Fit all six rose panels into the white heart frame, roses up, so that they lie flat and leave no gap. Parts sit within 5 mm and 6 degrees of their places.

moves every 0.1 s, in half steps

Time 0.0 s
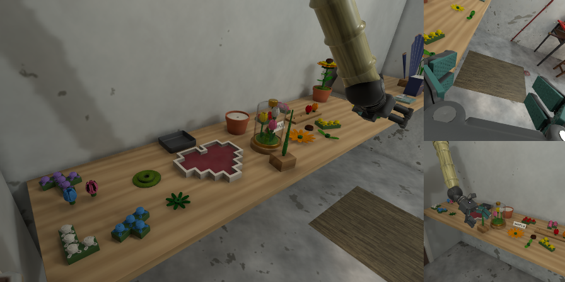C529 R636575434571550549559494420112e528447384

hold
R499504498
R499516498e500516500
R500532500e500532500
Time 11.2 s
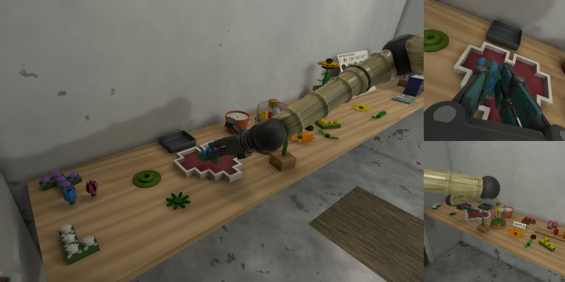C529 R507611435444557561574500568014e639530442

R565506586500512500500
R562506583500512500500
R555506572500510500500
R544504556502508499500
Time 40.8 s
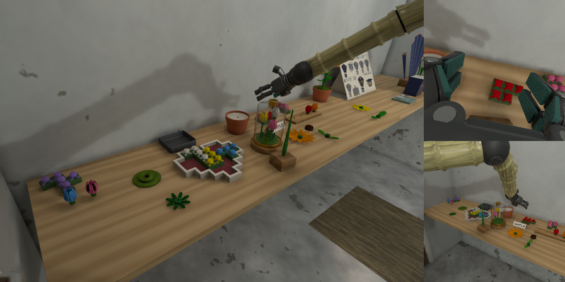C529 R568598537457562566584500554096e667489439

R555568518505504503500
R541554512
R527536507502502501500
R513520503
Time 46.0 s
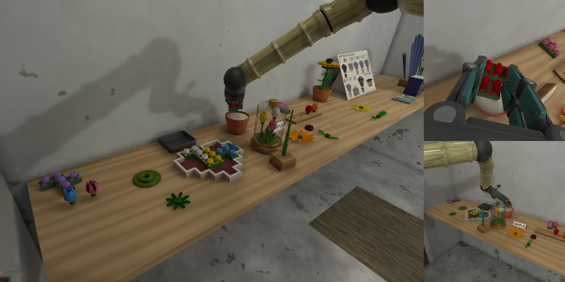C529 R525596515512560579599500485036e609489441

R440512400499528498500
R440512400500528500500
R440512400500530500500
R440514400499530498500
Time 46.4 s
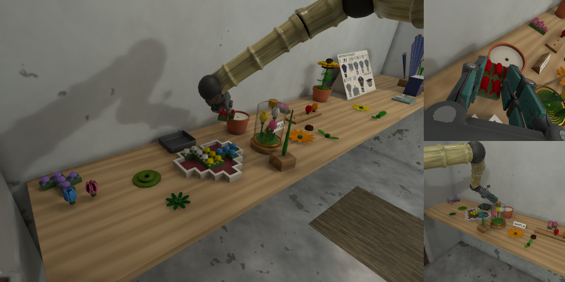C529 R512599494528560575594500465035e591492437

R440518400499530498500
R440518402500528500500
R440520400500528500500
R440518402500528500500
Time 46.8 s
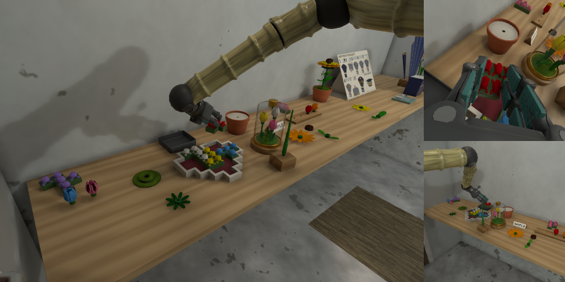C529 R499602473544560567584499446035e573499429

R440520402500528500500
R438520403500528500500
R441520406499528498500
R448518417499524498500
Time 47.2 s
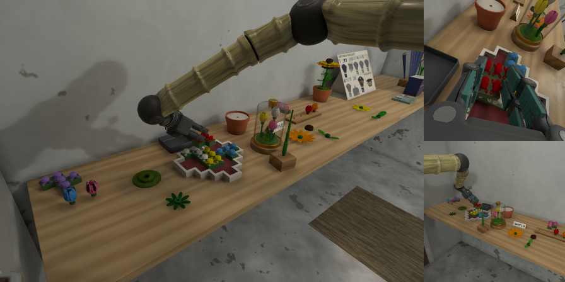C529 R486607452557560556570499429035e556509419

R458516431500520500500
R470512450501514502500e455512463
R481510468500510500500e464500468
R489504482e478498481
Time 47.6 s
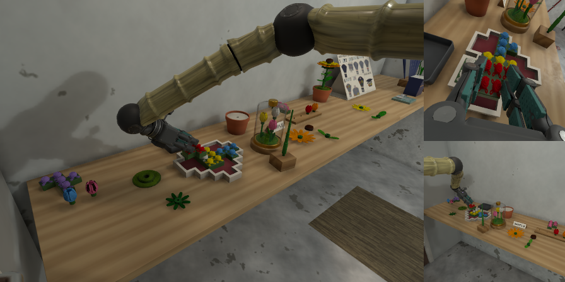C529 R479610441563560549562499421035e546513410

Re492498494
hold
hold
hold
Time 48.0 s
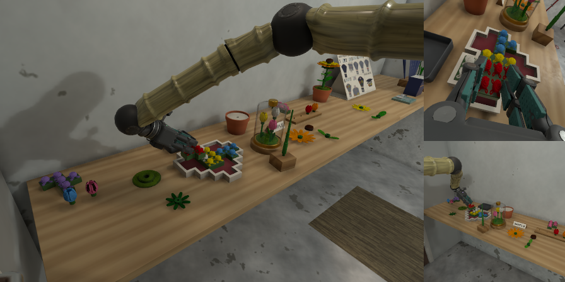C529 R479610440564560548561499421035e545512409

R496500499
R492502502
R489504505
R489508505
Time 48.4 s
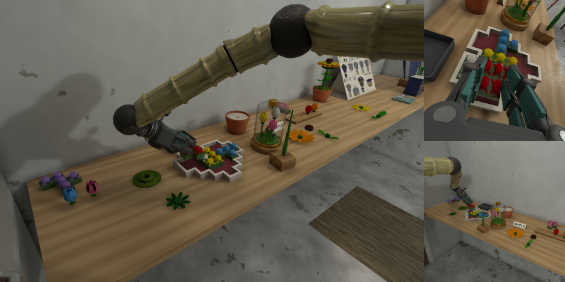C529 R477610440564560548561499421035e543514408

R493512504
R495516504
R496518501
R498520501
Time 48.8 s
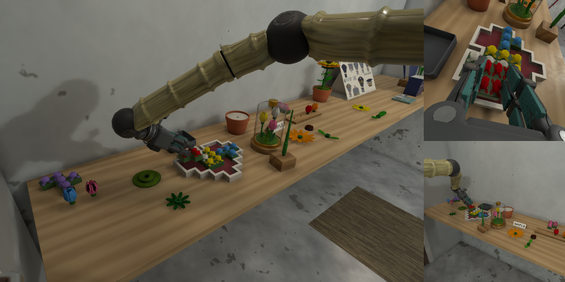C529 R476614441564560548561499421035e542517406

R500518500
R502516499
R500514500
R500512500
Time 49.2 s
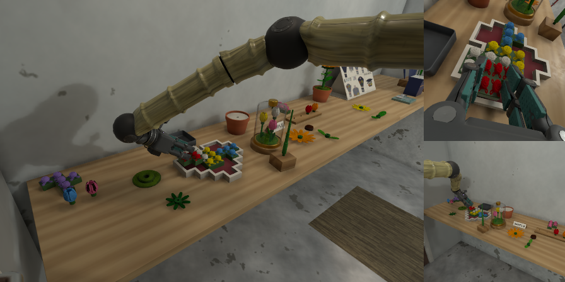C529 R476618441564560548561499421035e541520405

R499510498
R500508500
hold
hold
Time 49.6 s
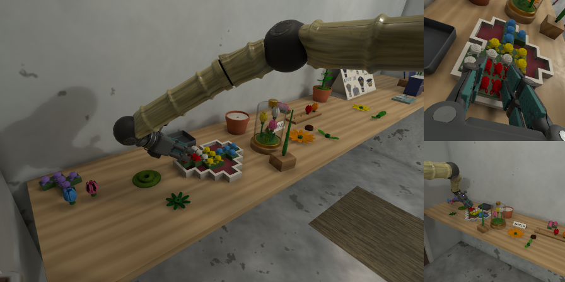C529 R476619441564560548561499421035e541521404

hold
hold
hold
R502500499
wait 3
R501504498
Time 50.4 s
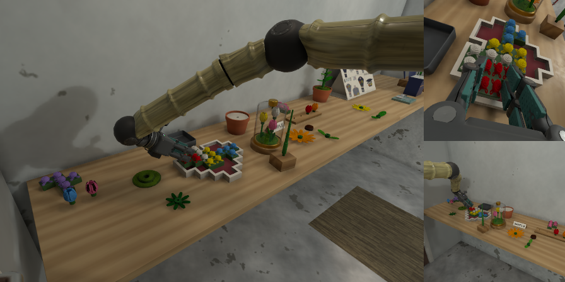C529 R476619441564560548561499421035e541521404

R503508497
R505508496
R503504497500500500536
R501502498
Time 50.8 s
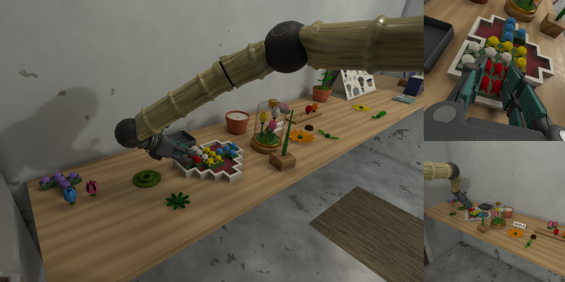C529 R477621441564560548561499421037e542522405

hold
hold
hold
hold
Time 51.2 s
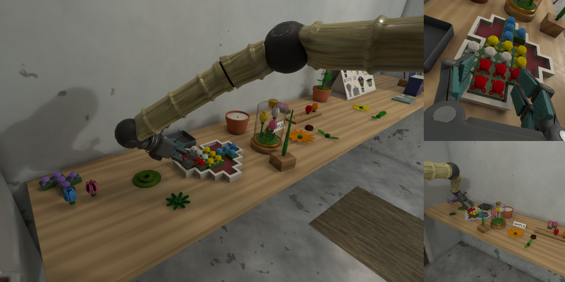C529 R477621440564560548561499421071e542522405

hold
R500498500
R500488500
R502474499
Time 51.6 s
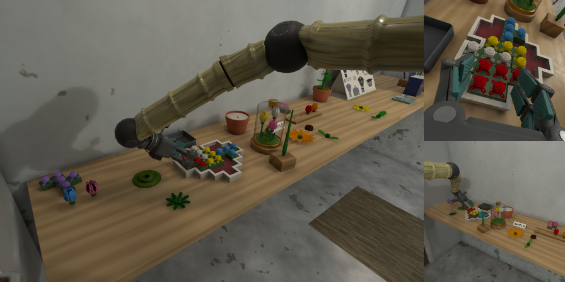C529 R477620441564560548561499421071e542521405

R506450498
R516432498
R541428497500496500500e530406535
R569436496500494500500
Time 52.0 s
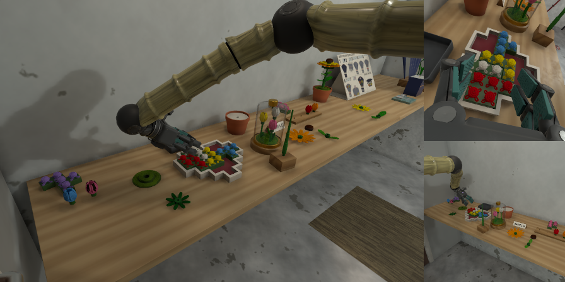C529 R481608440563560550563499422071e546508411

R590452494500494500500
R602474495499494498500
R605492496499494498500
R602502493499494498500
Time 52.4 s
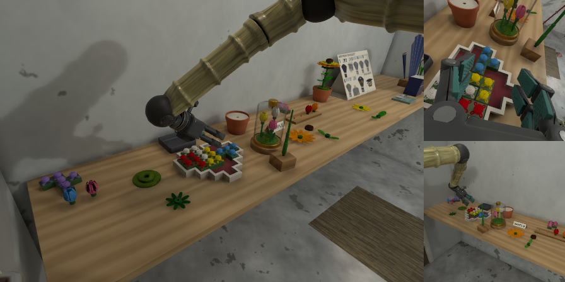C529 R502601439559560554567500426071e562493422

R593508491499496498500
R581510494498496499500
R557510497
R534508497500498500500
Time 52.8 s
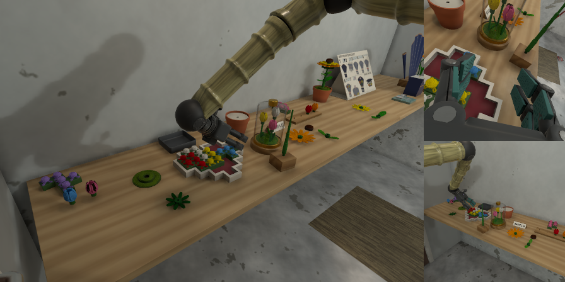C529 R519603438558560555570499429071e573489429

R514504498
hold
hold
hold
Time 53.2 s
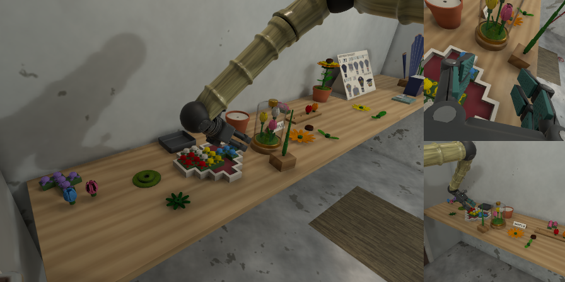C529 R521604438557560556571499429071e575489429

B507500500
B518500500
B529500500
B540500500
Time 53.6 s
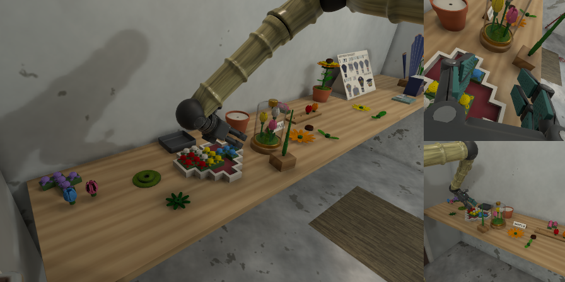C529 R516603443557560556571499429071e570489435

B548500500
B552500500
B554500500
B554500500
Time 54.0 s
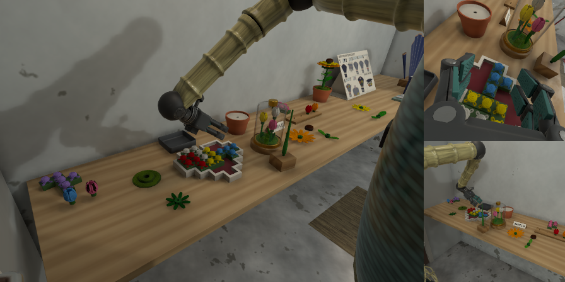C529 R501604459557560556570499429071e555489451

B549500500
B541500500
B532500500
B520500500
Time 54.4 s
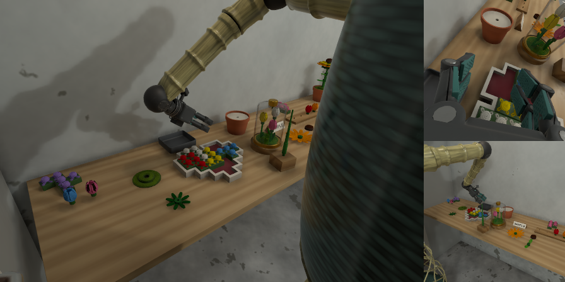C529 R488604472557560556570499429071e542489464

hold
hold
hold
hold
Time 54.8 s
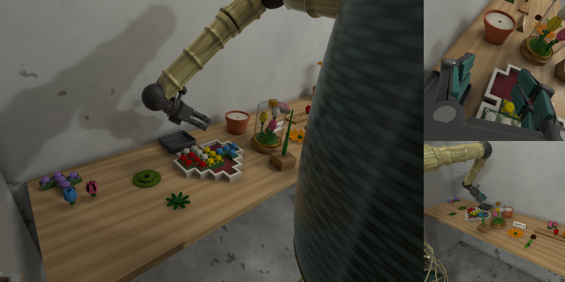C529 R487603473557560556570499429071e541489465

hold
hold
hold
hold
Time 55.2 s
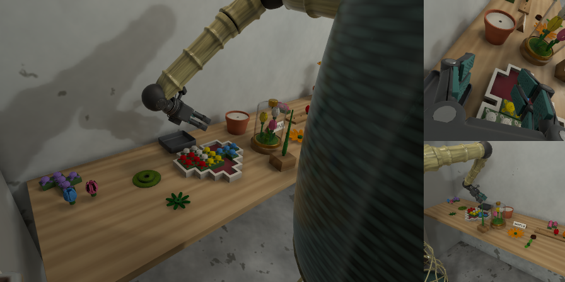C529 R487604474557560556570499429071e541489465

hold
R508500508
R519500518
R537500536
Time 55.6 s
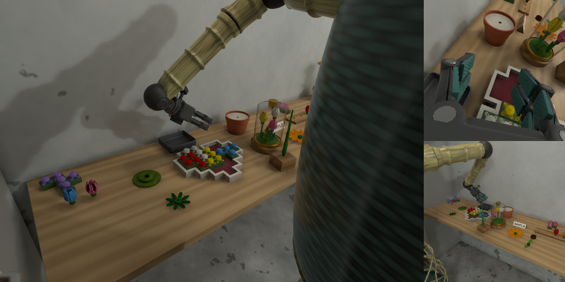C529 R489604475557560556570499429071e543488466

R554500552
R568500566
R576500573
R579500576498502501500
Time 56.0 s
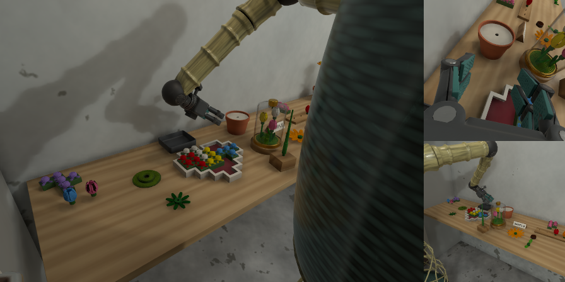C529 R503604489557560556570499429071e556486471

R579500576499502502500
R579500576
R579502576500500500505
R577500576
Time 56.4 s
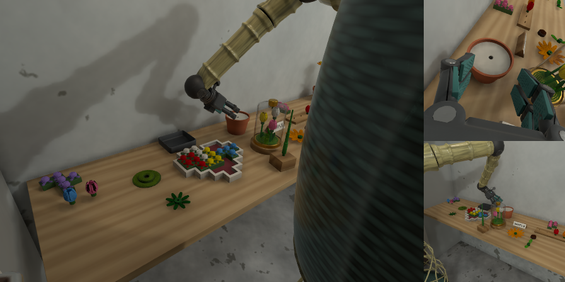C529 R520604506557561555570499428075e572483475

R577500576499500502503
R576502575
R579504576501502502503
R577504576
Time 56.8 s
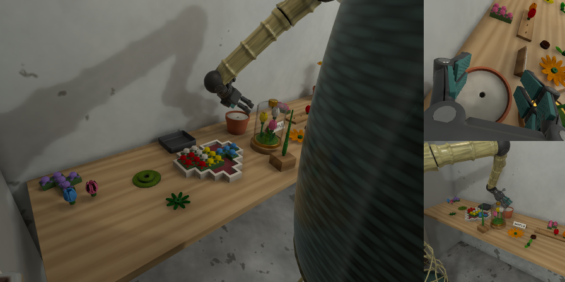C529 R538605523557562554569499428082e588483478

R579504576499500502503
R578504574
R579504576501500502503
R576506575501500502500
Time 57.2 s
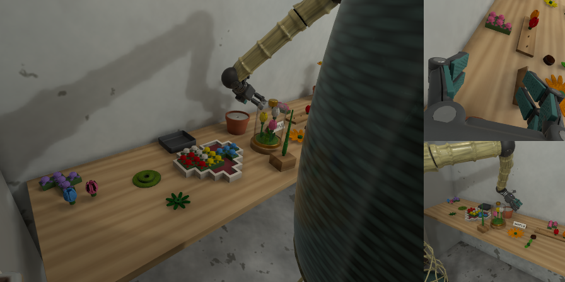C529 R555606540556563553569500427088e601484478

R577506576498500501500
R579506576498500501500
R578504574501500502500
R576506575501500502500
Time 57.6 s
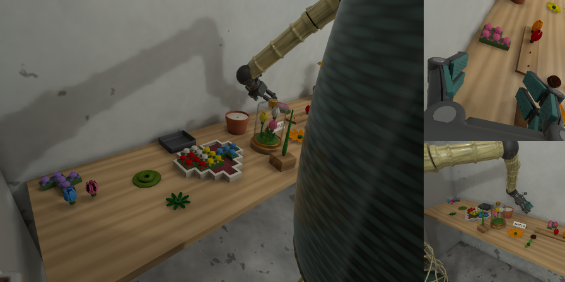C529 R572608557556564552569499427088e611486478

R576506575
R577506576501500502500
R577506576501500502500
R576508575501500502500
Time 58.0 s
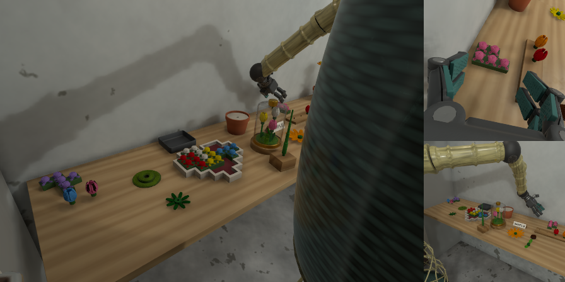C529 R589609574556565551568499427088e617491478

R570508568
R559506558
R546506548500500500500
R529504531
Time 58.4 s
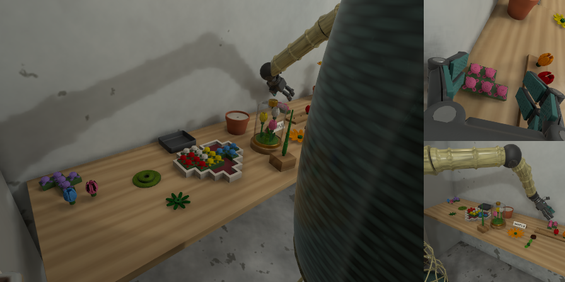C529 R603611588556566551568499426088e619497478

R515502517
R504498505
hold
hold
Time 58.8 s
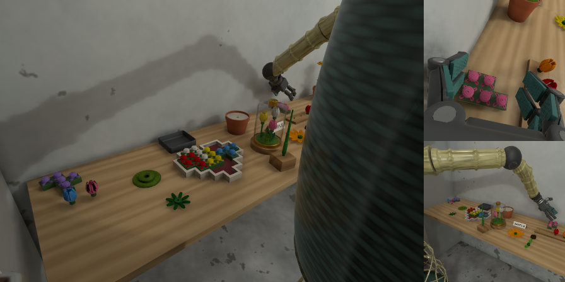C529 R606612590556566551568500427088e619498478

hold
hold
R499498498
R499498498
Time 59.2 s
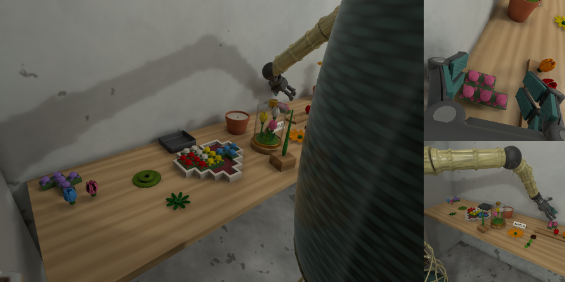C529 R606612590556566551568500427088e619498478

hold
hold
hold
R500506508500500500494
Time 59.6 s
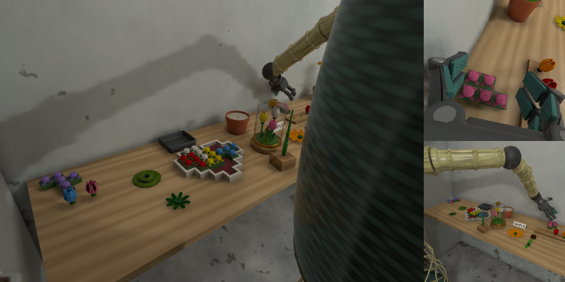C529 R606612590556566551568500427088e619498478

R500510516500500500485
R502518524
R505522528501500502494
R506526523
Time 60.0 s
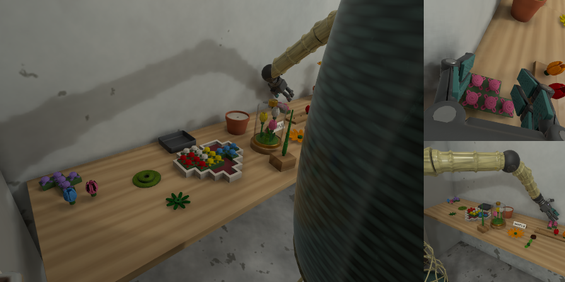C529 R607616595555566551568500426071e614504479

R505526517
R500526508
R500522500
R499516496
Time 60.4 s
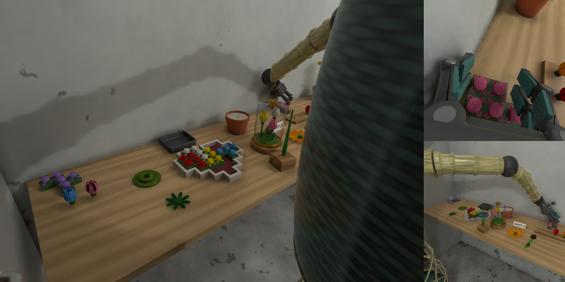C529 R607622598555566551568500426071e611510479

R499508498
hold
R498500499500500500463
R497496497
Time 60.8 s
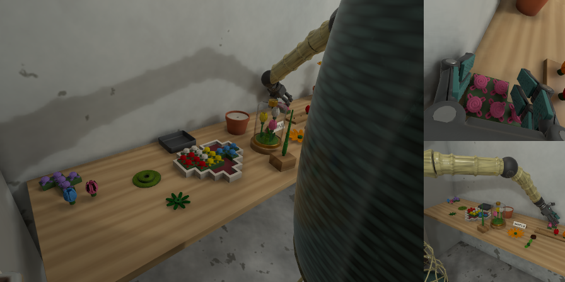C529 R607623598555566551568500427071e610511479

hold
R499496496
hold
R499496498
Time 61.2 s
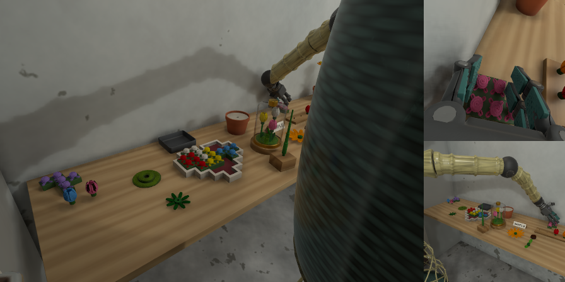C529 R607623597555566551568500427049e610511479

hold
hold
hold
hold
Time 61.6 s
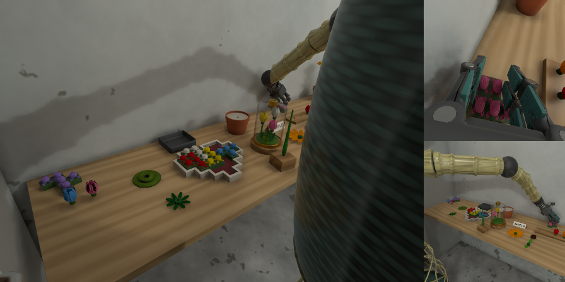C529 R607623597555566551568500427038e610510479

hold
hold
R499486498
R497474497
